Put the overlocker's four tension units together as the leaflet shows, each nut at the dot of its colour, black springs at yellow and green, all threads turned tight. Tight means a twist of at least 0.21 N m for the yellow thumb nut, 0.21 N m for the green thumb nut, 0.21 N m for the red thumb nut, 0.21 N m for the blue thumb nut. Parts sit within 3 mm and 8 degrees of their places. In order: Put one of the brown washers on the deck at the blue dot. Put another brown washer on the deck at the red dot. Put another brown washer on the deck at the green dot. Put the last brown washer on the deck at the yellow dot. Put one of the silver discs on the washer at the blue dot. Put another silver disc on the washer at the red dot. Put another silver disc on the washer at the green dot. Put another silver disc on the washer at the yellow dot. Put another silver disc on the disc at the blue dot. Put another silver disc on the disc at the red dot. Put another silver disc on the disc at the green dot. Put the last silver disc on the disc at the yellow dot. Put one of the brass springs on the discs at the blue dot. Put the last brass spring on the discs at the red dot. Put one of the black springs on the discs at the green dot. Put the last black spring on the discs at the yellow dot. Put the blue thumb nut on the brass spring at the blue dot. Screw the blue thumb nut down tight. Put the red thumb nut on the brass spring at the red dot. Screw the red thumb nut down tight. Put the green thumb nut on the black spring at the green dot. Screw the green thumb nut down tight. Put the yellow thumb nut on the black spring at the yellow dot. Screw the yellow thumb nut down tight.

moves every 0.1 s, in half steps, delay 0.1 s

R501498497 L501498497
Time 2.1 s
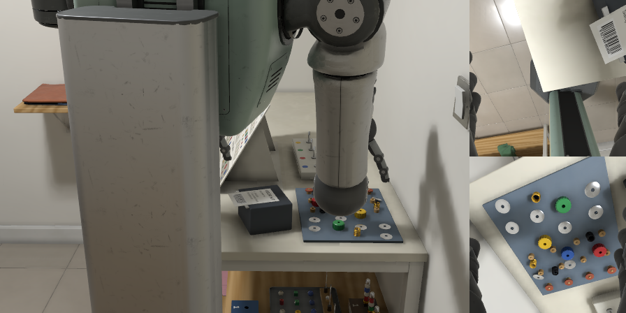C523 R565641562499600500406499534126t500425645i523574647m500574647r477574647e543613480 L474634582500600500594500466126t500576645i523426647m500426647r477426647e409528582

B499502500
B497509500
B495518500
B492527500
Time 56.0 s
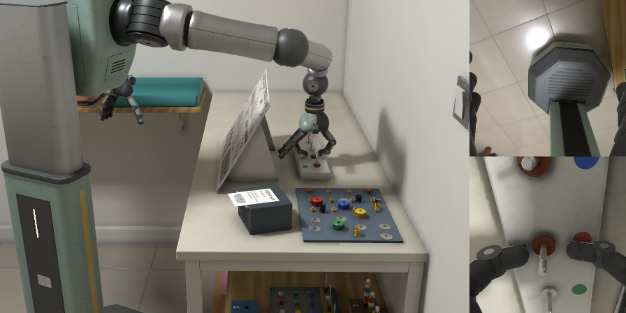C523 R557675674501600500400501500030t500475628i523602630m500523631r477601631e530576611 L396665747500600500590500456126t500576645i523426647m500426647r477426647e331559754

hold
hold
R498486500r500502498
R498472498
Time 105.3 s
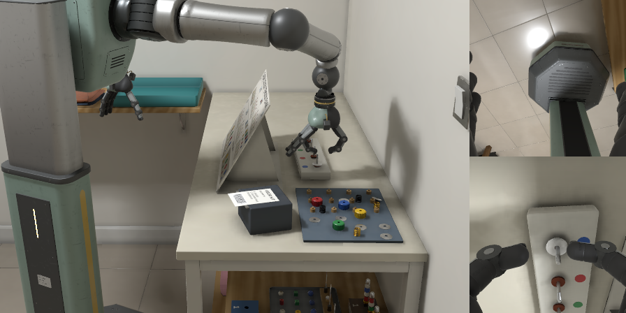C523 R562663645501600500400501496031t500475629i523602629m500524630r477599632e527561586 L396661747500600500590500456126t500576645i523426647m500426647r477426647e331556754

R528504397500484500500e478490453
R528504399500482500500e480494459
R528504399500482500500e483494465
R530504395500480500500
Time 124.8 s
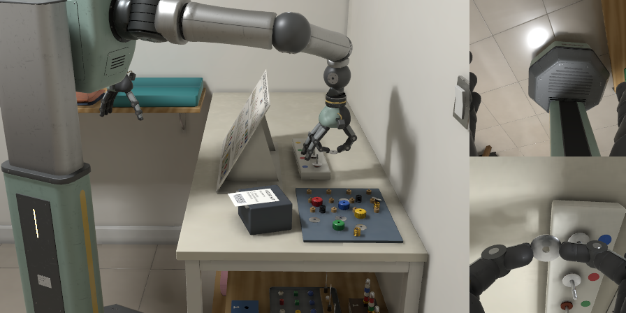C523 R568663654500600500401500489021t500478629i523582643m500517630r477582643e529564594 L396661747500600500590501456126t500576645i523426647m500426647r477426647e331556754

R470492597500512500500
R472490597500510500500
R472490597500508500500
R472494593500506498500e499506584
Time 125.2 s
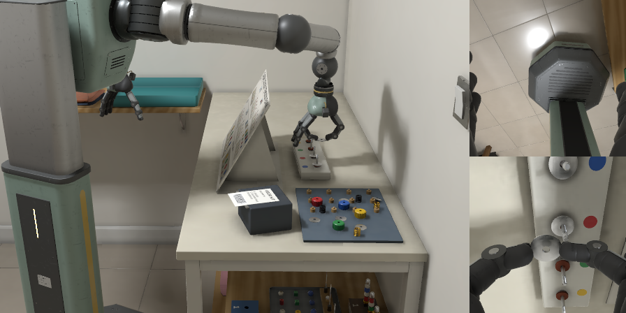C523 R563661675500600500400500498021t500478629i523582643m500517630r477582643e531568610 L396661747500600500590501456126t500576645i523426647m500426647r477426647e331556754

R473504583e497498582
R481512565
R489518534
R494520508
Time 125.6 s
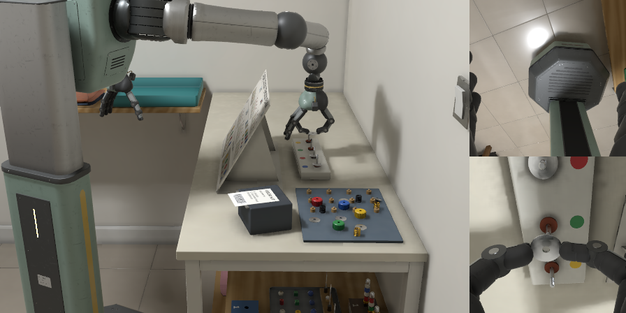C523 R559662691501600500400501499021t500478629i523582643m500517630r477582643e531568626 L396661747500600500590500456126t500576645i523426647m500426647r477426647e331556754

R498512496
R498502496502500500500
hold
hold
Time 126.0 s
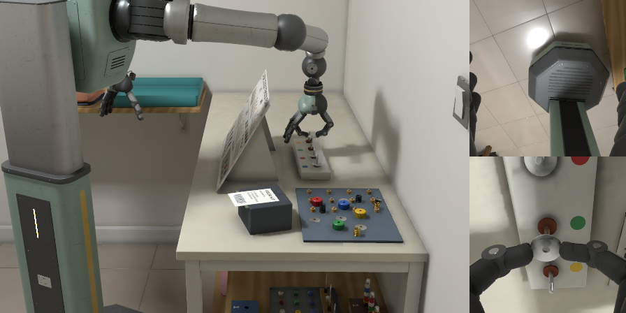C523 R558666692501600500400501500021t500478629i523582643m500517630r477582643e530570627 L396661747500600500590501456126t500576645i523426647m500426647r477426647e331556754

hold
hold
R498500498
R498502498
R498502498
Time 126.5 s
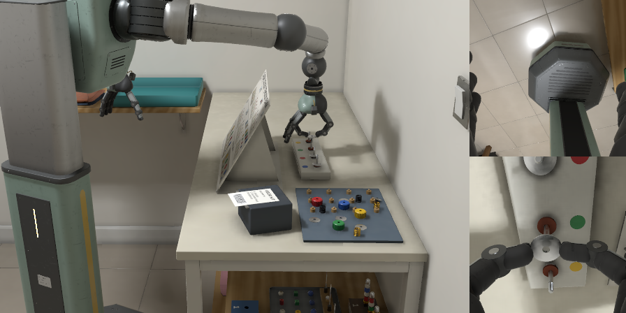C523 R558666692501600501400501499021t500478629i523582643m500517630r477582643e530570627 L396661747500600500590500456126t500576645i523426647m500426647r477426647e331556754

R498502498
R496504498
R496504498
R498504498
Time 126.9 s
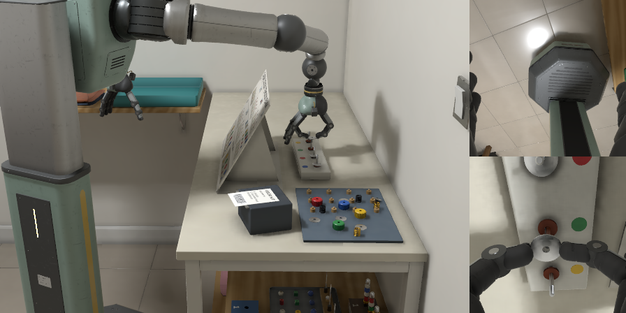C523 R558667692501600501400501499021t500478629i523582643m500517630r477582643e530570627 L396661747500600500590500456126t500576645i523426647m500426647r477426647e331556754

R498504498
hold
hold
hold
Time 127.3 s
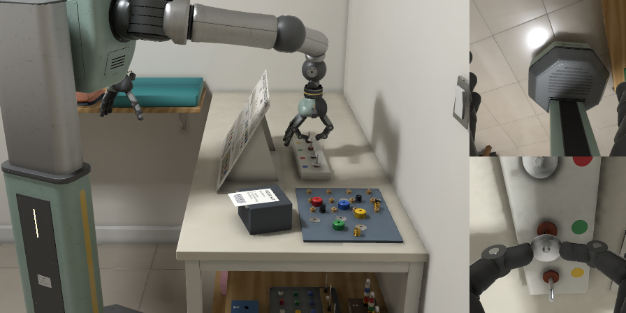C523 R558668692501600500400501499021t500478629i523582643m500517630r477582643e530571628 L396661747500600500590500456126t500576645i523426647m500426647r477426647e331556754

R498506500
R498516500
R498522498
R498522498
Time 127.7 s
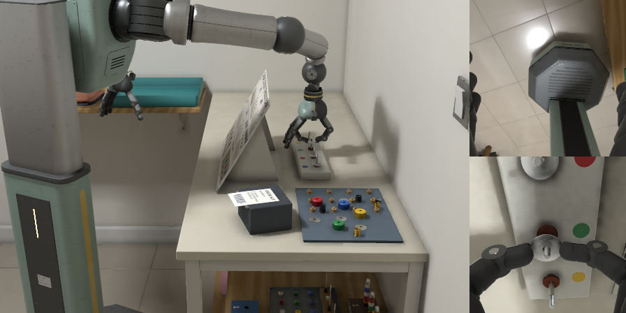C523 R558671692500600500400500499021t500479629i523582643m500518630r477582643e530572628 L396661747500600500590500456126t500576645i523426647m500426647r477426647e331556754

R498518498
R498510500t500502499m500496499
R498504500t500501500m500499500
Rt500499500m500501500
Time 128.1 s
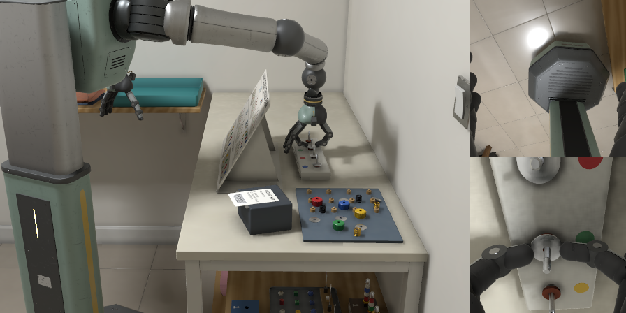C523 R558675692501600500400501499021t500479629i523582643m500518631r477582643e530574629 L396661747500600500590500456126t500576645i523426647m500426647r477426647e331556754

hold
Rt500498500m500501500
Rt500496500i500508496m500504500r500508496
Ri500512493m500505500r500514492
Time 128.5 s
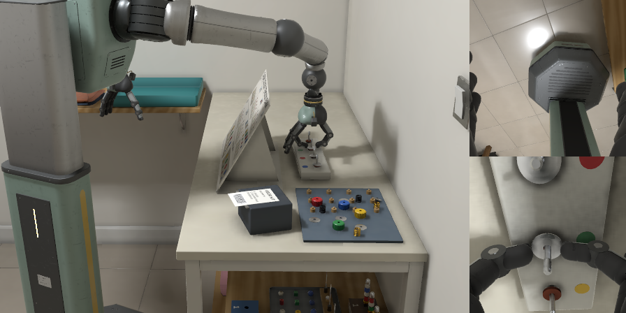C523 R558675692501600501400501499023t500478629i523582643m500519631r477582643e530574629 L396661747500600500590500456126t500576645i523426647m500426647r477426647e331556754

R496496498i500513492r500515490
Ri500512492r500511492
Ri500509493r500508493
Ri500506495
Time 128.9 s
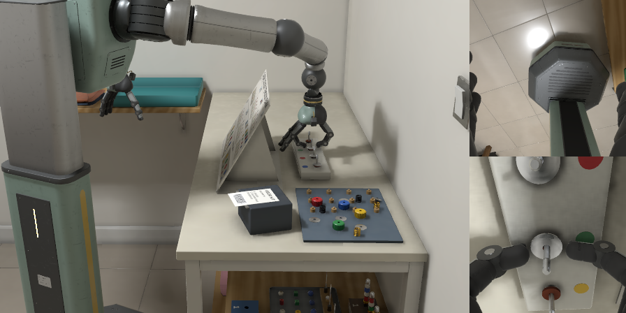C523 R558675692501600501400501499030t500475629i523598633m500523631r477598633e530574629 L396661747500600500590500456126t500576645i523426647m500426647r477426647e331556754

Ri500503497
Ri500502498r500502498
hold
hold
R498488498
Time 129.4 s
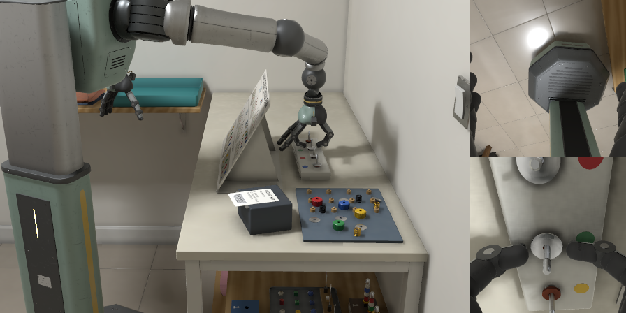C523 R558675692501600501400501499031t500474629i523598633m500523631r477602629e530574629 L396661747500600500590500456126t500576645i523426647m500426647r477426647e331556754

R498474498i500503498
R498452492i500505495
R499440478500498500500i500504496
R504450444500494500500i500503497
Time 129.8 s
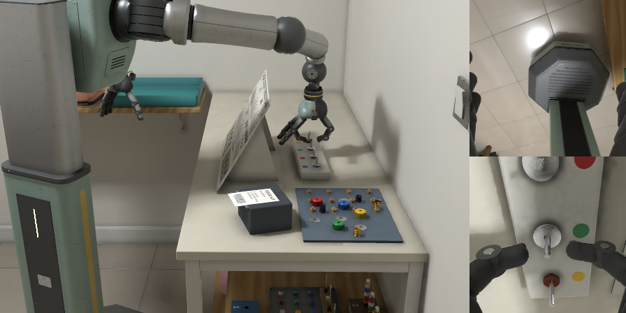C523 R558669691501600501400501499031t500474629i523599632m500523631r477602629e530572627 L396661747500600500590500456126t500576645i523426647m500426647r477426647e331556754

R508472412500490500500
R512490395500488500500
R512500393500486500500
R512504395498484500500
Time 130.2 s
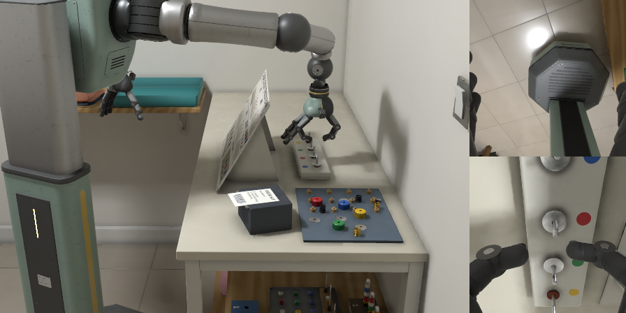C523 R561663672501600501400501492031t500474629i523602629m500523631r477602629e531567611 L396661747500600500590500456126t500576645i523426647m500426647r477426647e331556754

R512504395498482500500
R512504395500482500500
R512504395500482500500
R512504395500480500500
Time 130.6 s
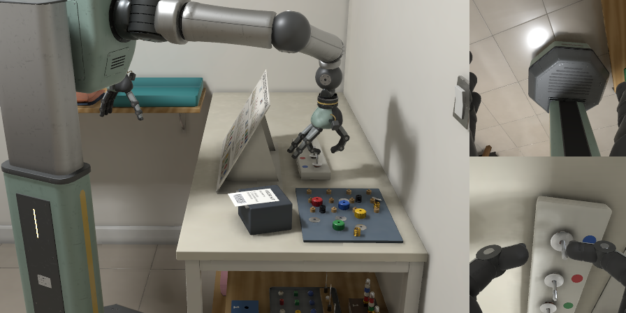C523 R564664652501600500402501480031t500474629i523602629m500523631r477602629e529564593 L396661747500600500590500456126t500576645i523426647m500426647r477426647e331556754

R510504396500480500500
R512502397500480500500
R512504393500480500500
R512504393500480500500e476486453
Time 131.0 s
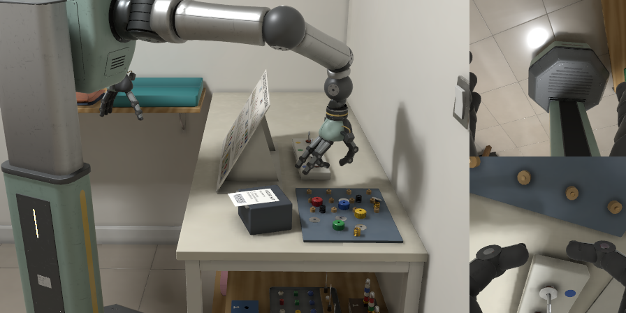C523 R567666627500600500407501463031t500474629i523602629m500523631r477602629e524559579 L396661747500600500590500456126t500576645i523426647m500426647r477426647e331556754

R512504395500480500500e478490455
R514502395500482500500
R512502395500482500500
R512506391500482500500
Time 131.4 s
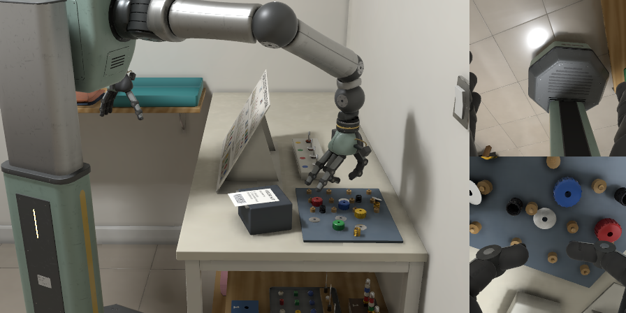C523 R571667603500600500413500450031t500474629i523602629m500523631r477602629e518555569 L396661747500600500590500456126t500576645i523426647m500426647r477426647e331556754

R512504397500484498500
R512504397500488498500
R512508397500490500500
R510516413500492500500
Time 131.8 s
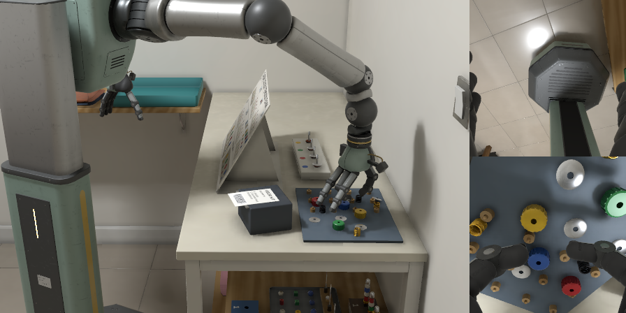C523 R573668584500600500419501442031t500474629i523602629m500523631r477602629e514552563 L396661747500600500590500456126t500576645i523426647m500426647r477426647e331556754

R507524436500494498500
R503528464
R498524488
R498512500
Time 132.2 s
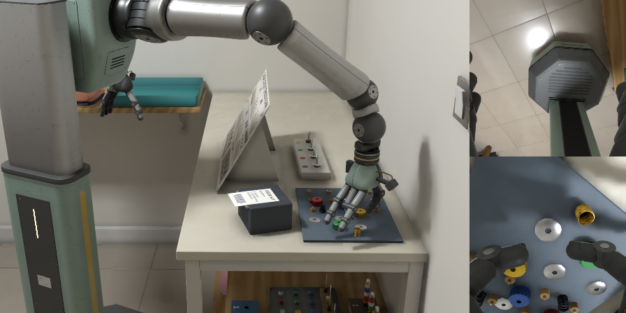C523 R576674569500600501422501438031t500474629i523602629m500523631r477602629e515553564 L396661747500600500590500456126t500576645i523426647m500426647r477426647e331556754

hold
R498496500500500500500
hold
R496500500
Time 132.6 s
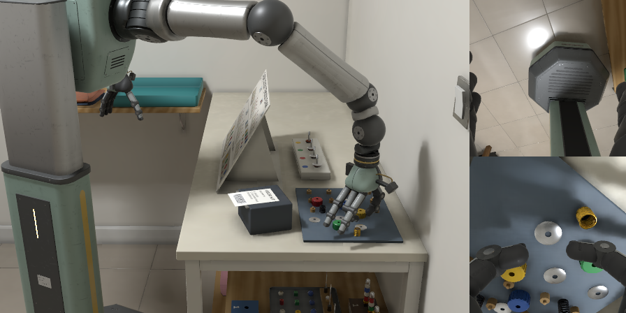C523 R575675569500600500421501438031t500474629i523602629m500523631r477602629e516554565 L396661747500600500590500456126t500576645i523426647m500426647r477426647e331556754

R496510500
R496520500
R496524498
R498522498
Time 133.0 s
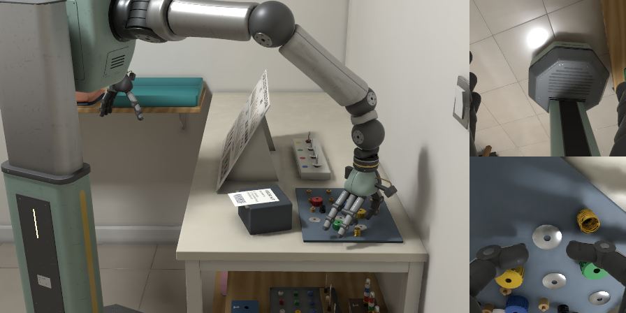C523 R575679569500600500422501438031t500474629i523602629m500523631r477602629e516555566 L396661747500600500590500456126t500576645i523426647m500426647r477426647e331556754

R498518498
R496512500
hold
R498500500
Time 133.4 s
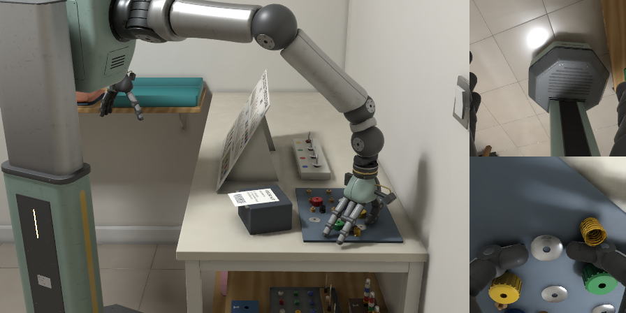C523 R575682569500600500421500438031t500474629i523602629m500523630r477602629e518556568 L396661747500600500590500456126t500576645i523426647m500426647r477426647e331556754

Rt500502500m500499500
Rt500505500m500496500
hold
hold
Rt500503500m500496501
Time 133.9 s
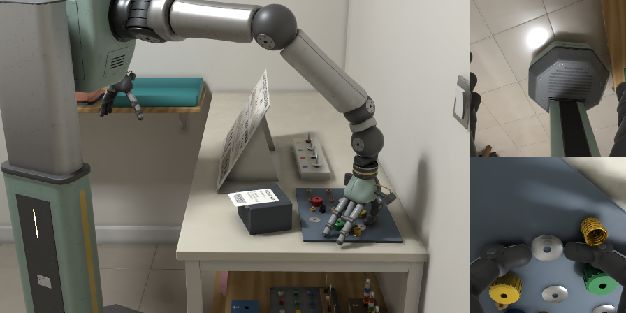C523 R575682569500600500421501438026t500477629i523602629m500521630r477602629e518557568 L396661747500600500590500456126t500576645i523426647m500426647r477426647e331556754

R496500498t500503500m500496501
Rm500496500
Rt500499500m500499500
Rt500502498i500497503m500496498r500498502
Ri500494505r500495504
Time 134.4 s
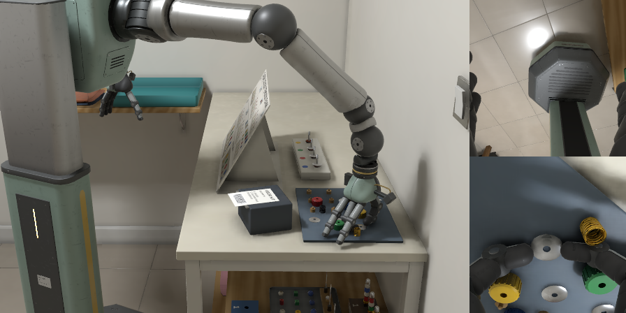C523 R575682569501600500421501438022t500479629i523602629m500518631r477602629e518557568 L396661747500600500590500456126t500576645i523426647m500426647r477426647e331556754

Rt500503498m500495498r500494505
R498492500t500503499i500494505r500494505e496504496
R498484500i500494505r500494505
R498476498t500504499i500493505r500494505
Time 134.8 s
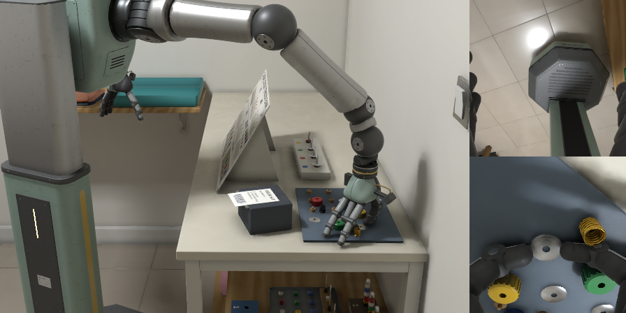C523 R575682569500600500422500438021t500478628i523596634m500518630r477599632e518557568 L396661747500600500590500456126t500576645i523426647m500426647r477426647e331556754

R498472496r500493505
R498468500i500497502r500493504
R498466500i500497502r500493504
R496478498i500496502m500495498r500493504
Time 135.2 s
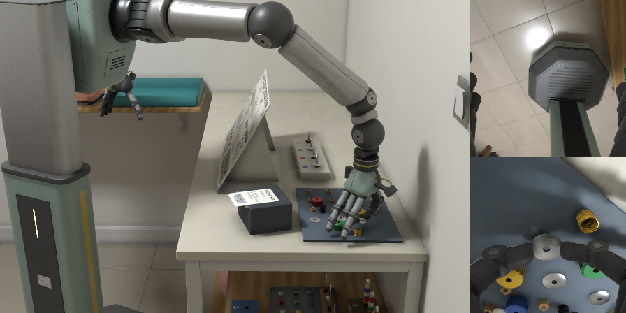C523 R575678569500600500421501438021t500479629i523590639m500518630r477592637e516554565 L396661747500600500590500456126t500576645i523426647m500426647r477426647e331556754

hold
Rr500496503
Ri500497502r500497502
R498496500
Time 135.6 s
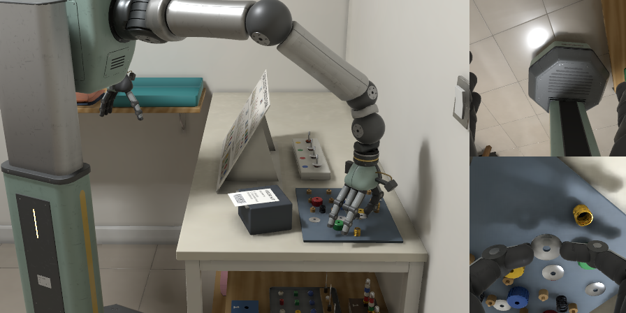C523 R575674569500600500421501438021t500479629i523586641m500518630r477585642e515553564 L396661747500600500590500456126t500576645i523426647m500426647r477426647e331556754

R498486500
R496476504
R495468526500504500500i500500499
R492466552500510500500
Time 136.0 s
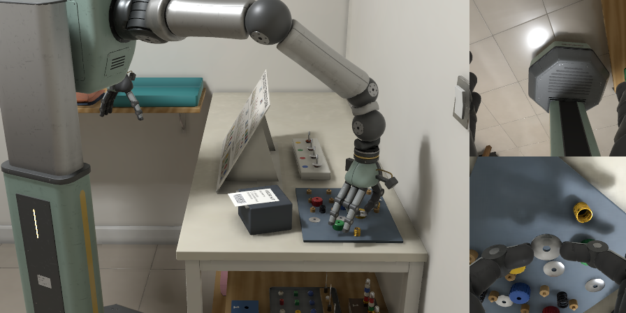C523 R575672569500600500421501438021t500479629i523583643m500518630r477583643e514552563 L396661747500600500590500456126t500576645i523426647m500426647r477426647e331556754

R487472581500514500500e500502500
R486480599500518500500i500499500r500499500e506514506
R484486609500522500500
R484488609500526500500
